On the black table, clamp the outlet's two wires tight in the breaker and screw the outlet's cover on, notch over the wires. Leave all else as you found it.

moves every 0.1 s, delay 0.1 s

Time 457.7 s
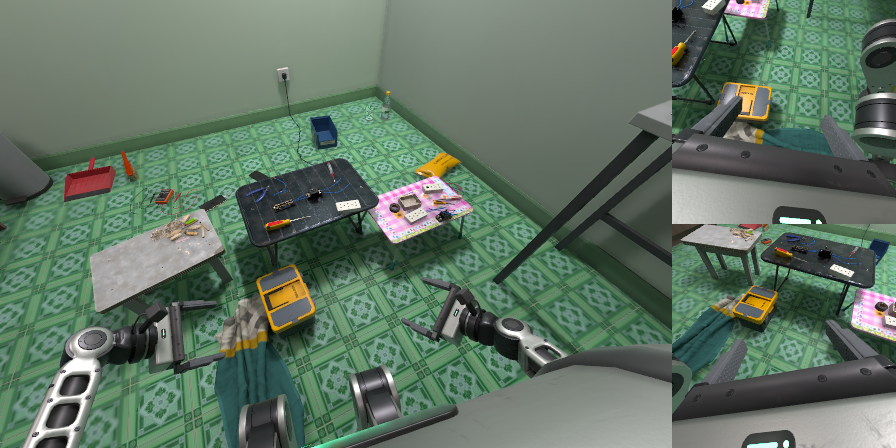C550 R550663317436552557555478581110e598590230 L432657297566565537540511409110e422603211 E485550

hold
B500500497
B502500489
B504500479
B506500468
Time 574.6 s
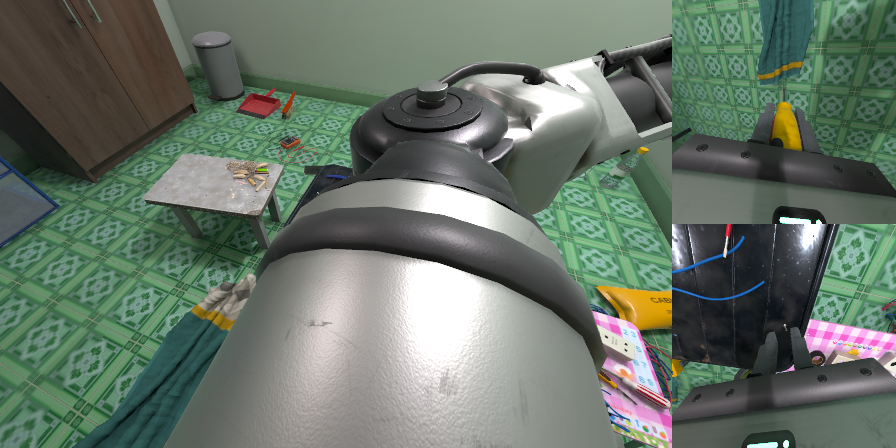C551 R594642352500600500600500507020e585527313 L397596208474596513579528446027e434571138 E428550

R499508502e502511496
R499509502e502513497
R498508502500499499500e501509499
R499505501e500506499
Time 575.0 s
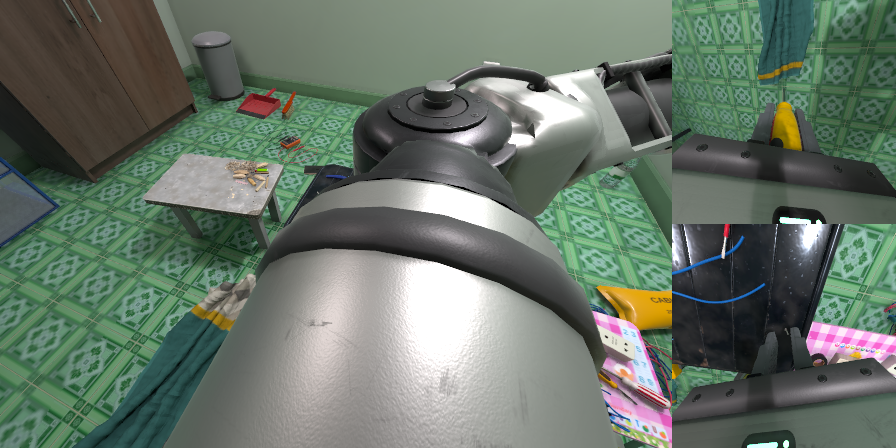C551 R593645353500600500600500507020e586531312 L397596208474596513579528446027e434571138 E428550

R500502500500500500500
hold
hold
hold
R499488500
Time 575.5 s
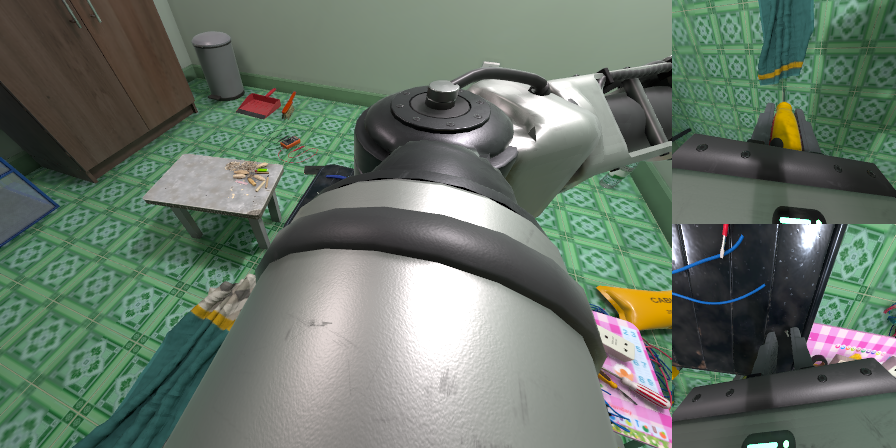C551 R593646353500600500600500507020e586532312 L397596208474596513579528446027e434571138 E428550

R499476500
R500464500e497465501
R500455500e491452505
R500451500e487450505
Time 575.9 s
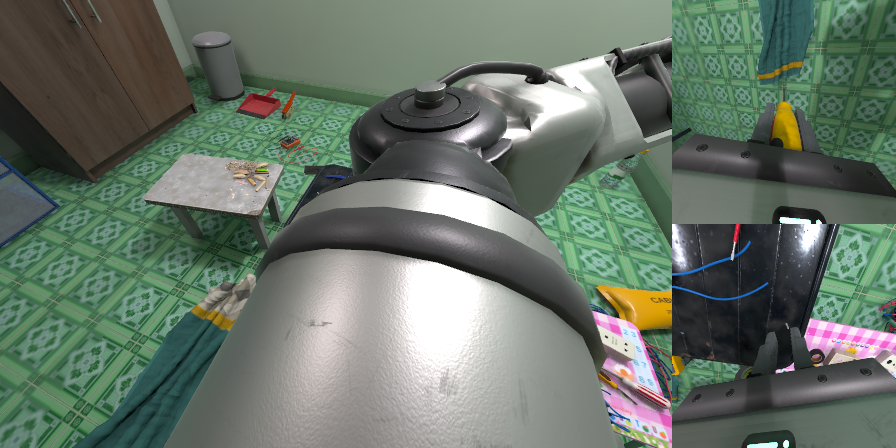C551 R593637353500600500600500507020e585523311 L397596208474596513579528446027e434571138 E428550

R500454500e486456502
R500464500e488467499
R500475500e490478500
R500487500
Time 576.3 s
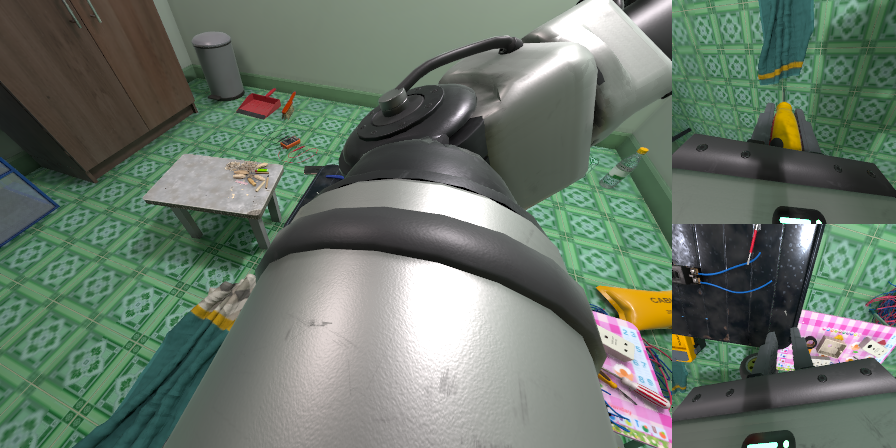C551 R593617353500600500600500507020e579503313 L397596208474596513579528446027e434571138 E428550

hold
hold
hold
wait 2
R499500501
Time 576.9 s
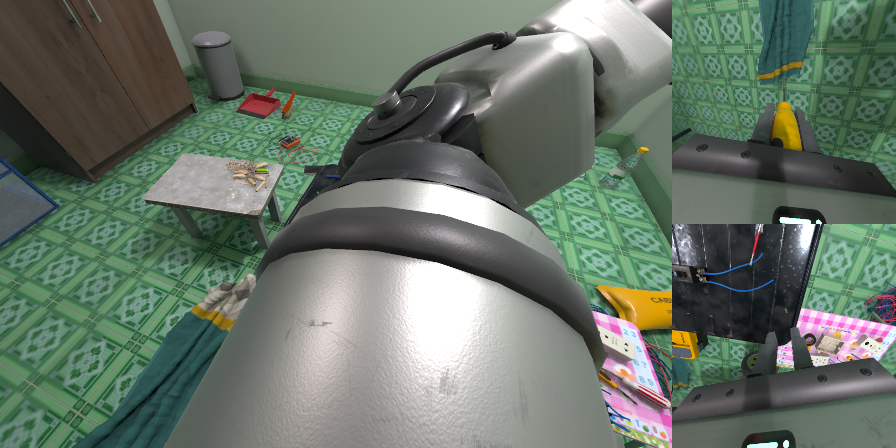C551 R593613353500600500600500507020e578500312 L397596208474596513579528446027e434571138 E428550

R497500505501500500500
R494499511503501501500
R490497517504501502500e497499506
R486496524506502503500e495498509
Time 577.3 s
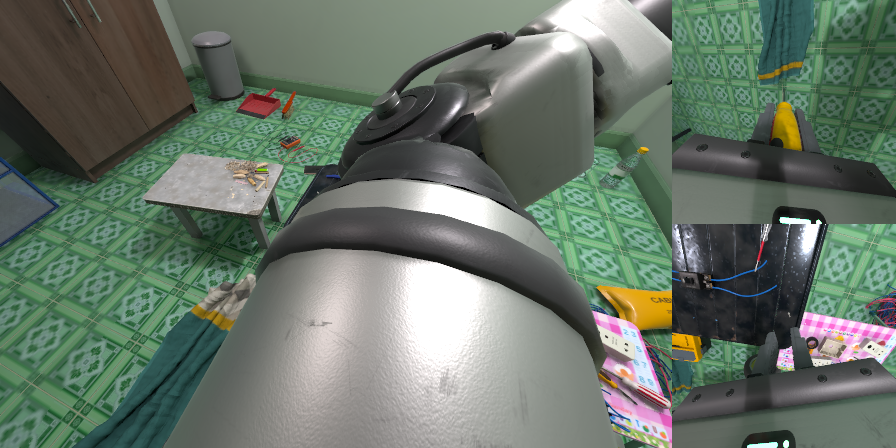C551 R591613356499600503600501506020e578500313 L397595208474596513579528446027e434571138 E428550

R481495531507503503500e494498511
R476493537509503504500e493499512
R470491542510504505500e491499515
R465490546511505507500e490499516
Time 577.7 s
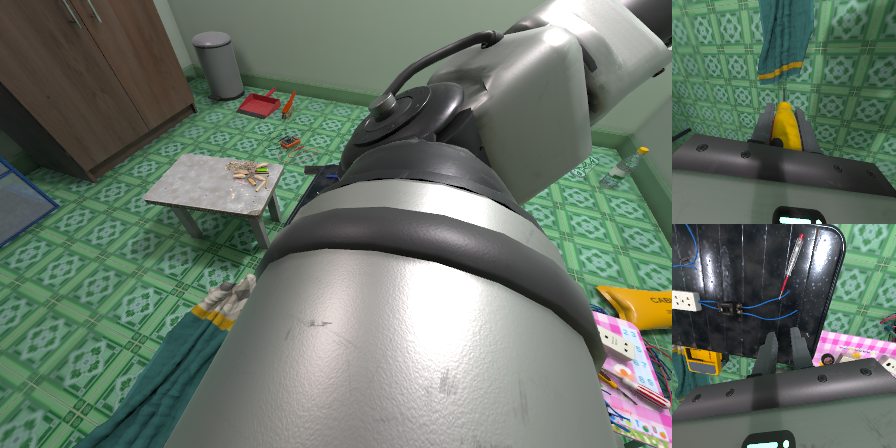C551 R581611371494599515600506502020e575500318 L397596208474596513579528446027e434571138 E428550

R460489550512505508500e489500517
R454488551513506509500e488501518
R448487551513508511500e486502520
R444486550512509512500e484503521
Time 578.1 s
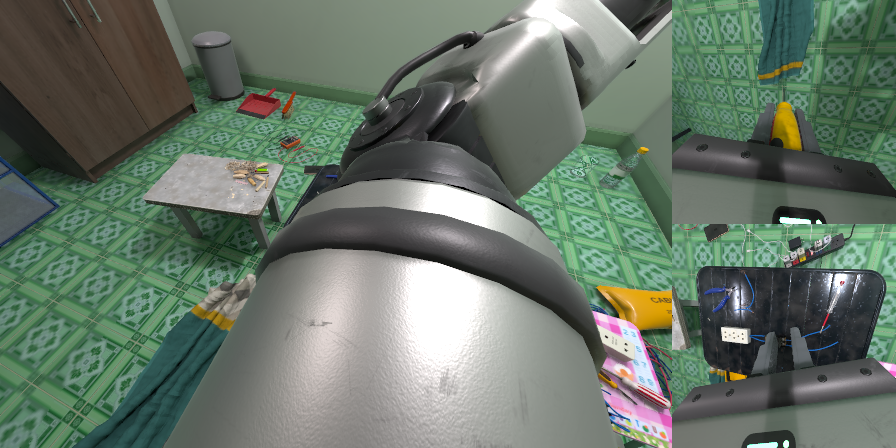C551 R562605393484593534598519496020e570500326 L397596208474596513579528446027e434571138 E428550

R440487548511510513500e483505522
R438488544509512515500e483507522
R436489539507514516500e482509522
R435492534506515517500e481511521
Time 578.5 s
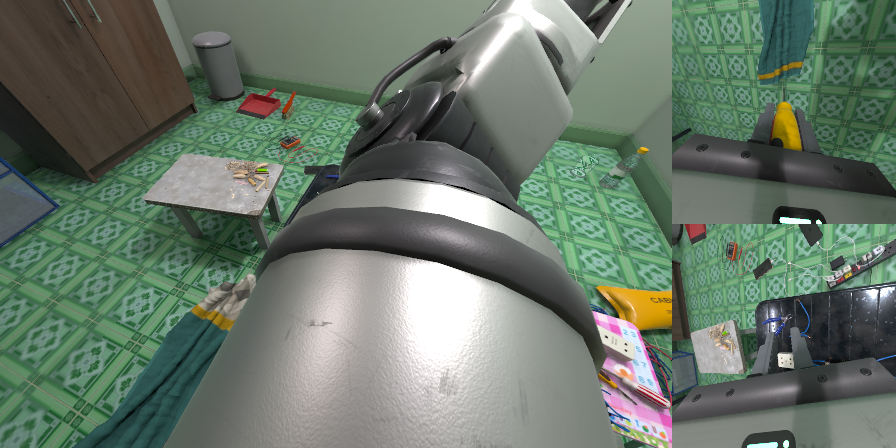C551 R539601411474583549592538485020e562502336 L397596208474596513579528446027e434571138 E428550

R436496527503517518500
R439501520499518518500
R441506512496520518500e481518519
R444512504492522517500e481521518
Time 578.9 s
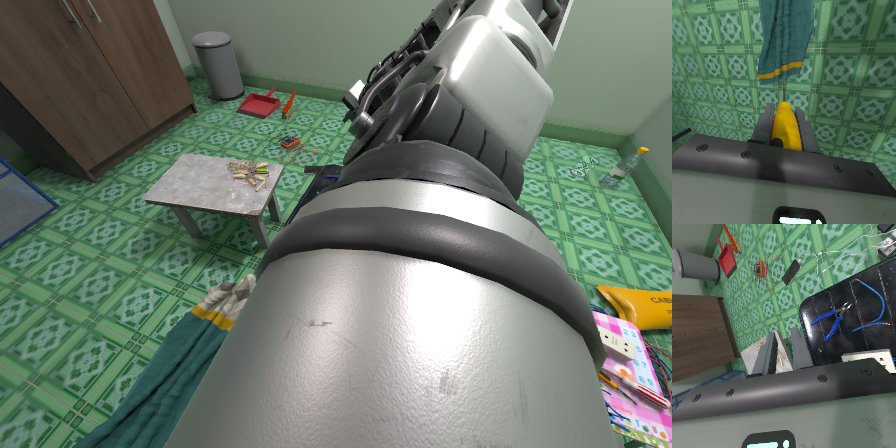C551 R507599424467573560568563462020e552507346 L397596208474596513579528446027e434571138 E428550

R447518496487523517500e481523516
R449523487484524516500e481527515
R451526479481524514500e481527513
R456525475478524512500e481527511
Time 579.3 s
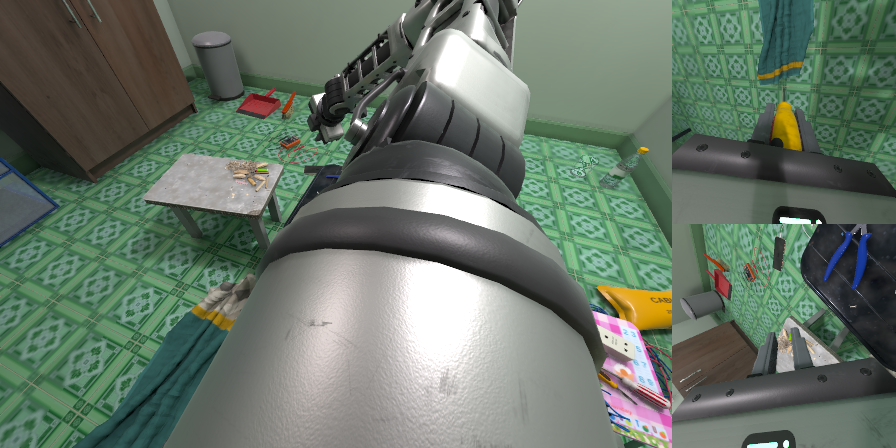C551 R483608420470577556532563430020e543517353 L397596208474596513579528446027e434571138 E428550

R463521475479523510500e484527508
R470514478482521507500e489526505
R478506486485519505500e491523503
R485500494488518503500e492519502
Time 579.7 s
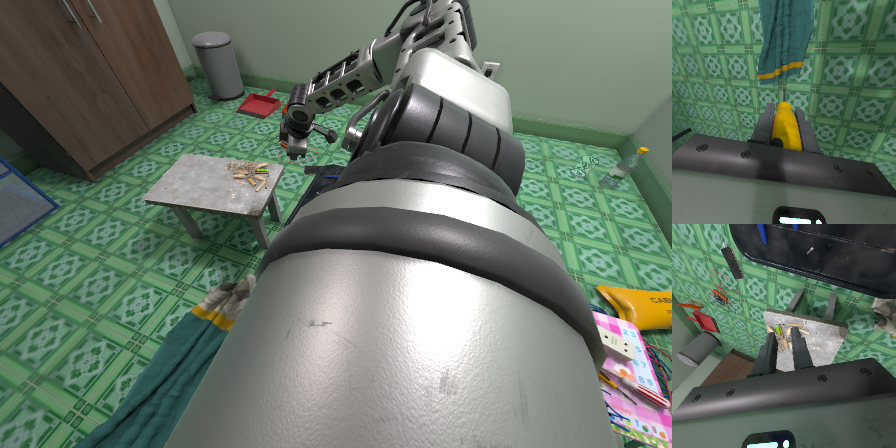C551 R468616410475588540497541409020e536530357 L397596208474596513579528446027e434571138 E428550

R493497500491518501500e494518501 Le500500499
R499495503492518501500e497518499
R506495504492518500500e498517499
R508493504493518500500e500515498
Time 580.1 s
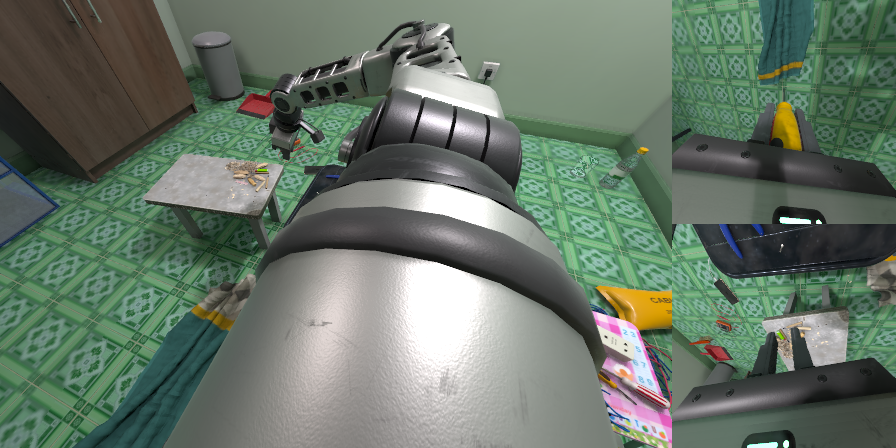C551 R466615410484593532470527408020e533538358 L397596208474596513579528446027e434571138 E428550

R510494503493518500500e500515498
R514497502492517499500e499514498
R515498500491517499500e500514497
R517498498492516500500e503512497
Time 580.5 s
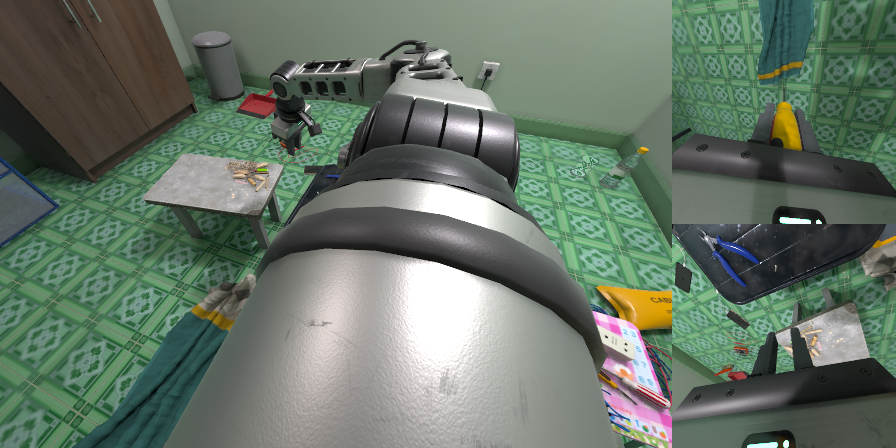C551 R471613411491596525449518416020e533545357 L397596208474596513579528446027e434571138 E428550

R518500497492515499500e502512497
R518500497492514499500e502511497
R516500496492512500500e503509497
R516500496493511499500e503509496
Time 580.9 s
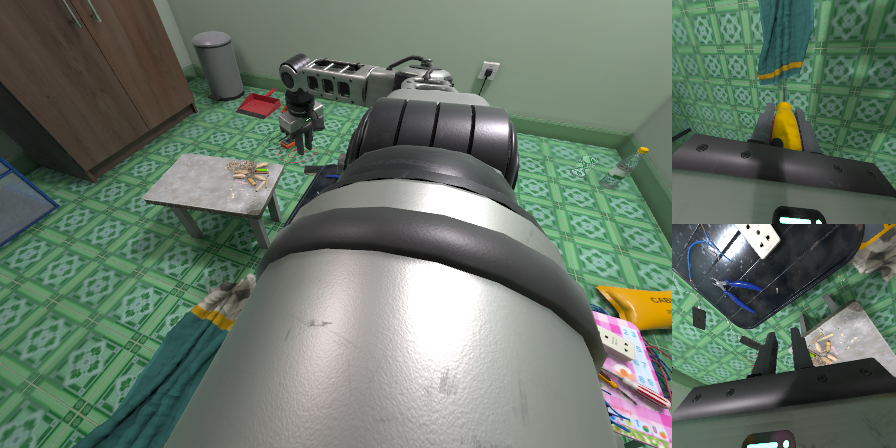C551 R479612410497599513429507430020e534550355 L397596208474596513579528446027e434571138 E428550

R515500496494510499500e502506498
R513500496495508499500e502505498
R511501496495507499500e502506497
R509501497496505499500
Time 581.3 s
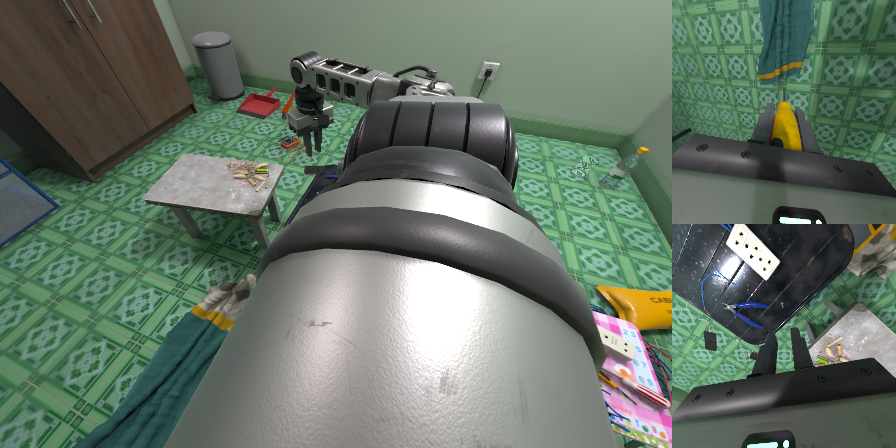C551 R485613408499600504421502439020e535553354 L397596208474596513579528446027e434571138 E428550

R506500498498503500500
R503499499499502500500
hold
R500500500
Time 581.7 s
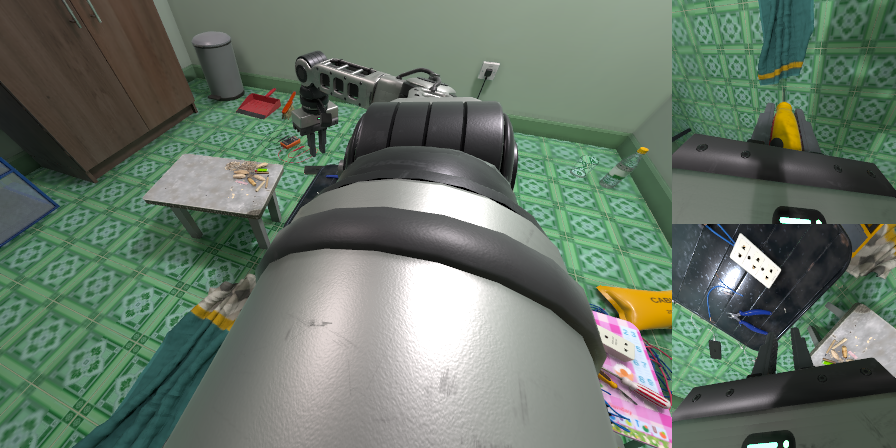C551 R488613407500600500417500444020e536554354 L397596208474596513579528446027e434571138 E428550

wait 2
R500513500
R500526500
R500538500
R499544500
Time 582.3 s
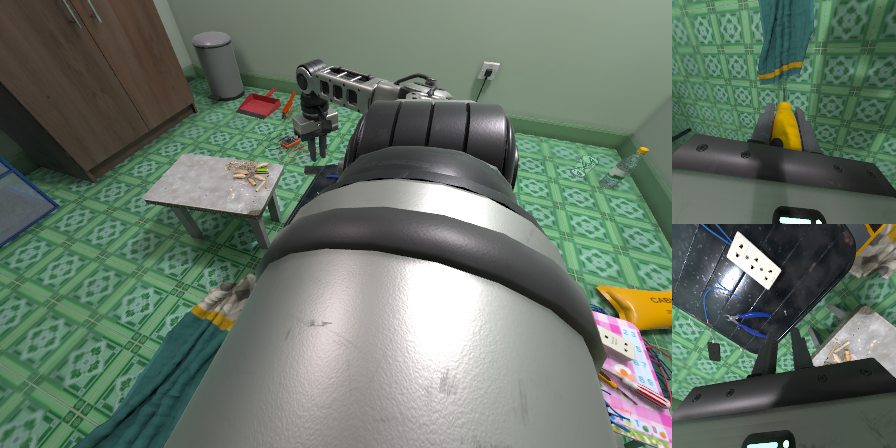C551 R488618407500600500417500444020e535556353 L397596208474596513579528446027e434571138 E428550

R500548500
R500546500
R500538500
R500527500
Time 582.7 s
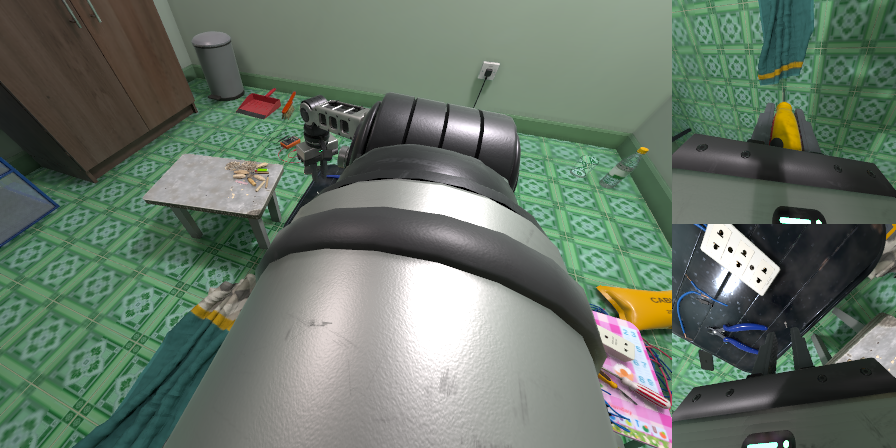C551 R488639407500600500417500444020e528566350 L397596208474596513579528446027e434571138 E428550

R500514500
R500505500
hold
hold
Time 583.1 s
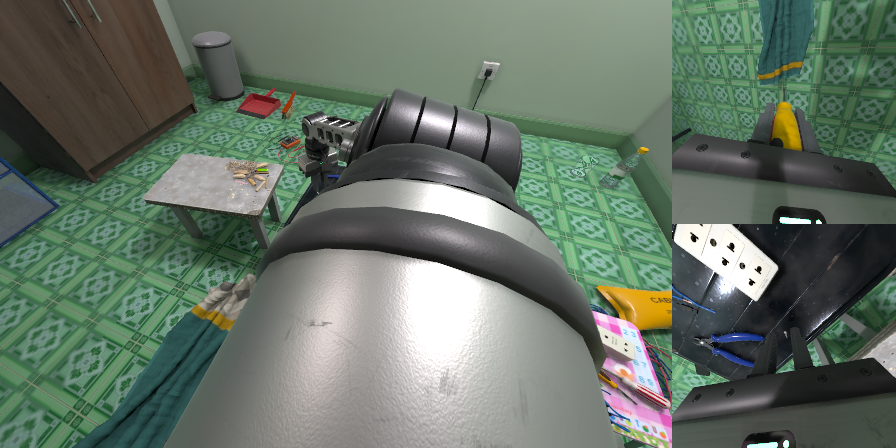C551 R488646407500600500417500444020e525570349 L397596208474596513579528446027e434571138 E428550

hold
R500506501500501500497
R499513502
R498517502
R499516502
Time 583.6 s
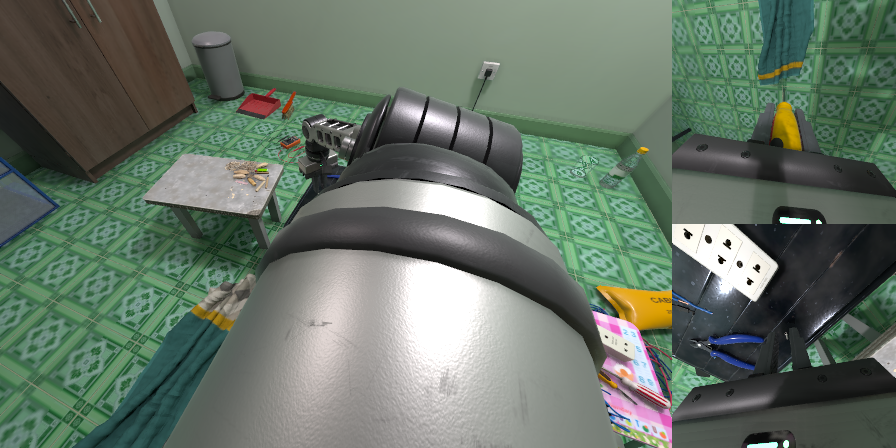C551 R488649408500600500417500445017e522571349 L397596208474596513579528446027e434571138 E428550

R499513501
R500509500
R500504500500500500497
R500501500500500500497
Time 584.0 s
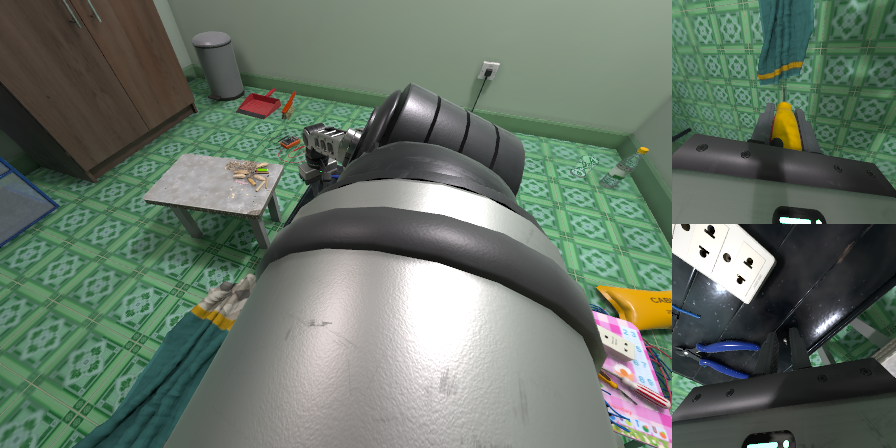C551 R487655408500600500417500445017e516572348 L397596208474596513579528446027e434571138 E428550

hold
hold
R500500500500501500486
hold
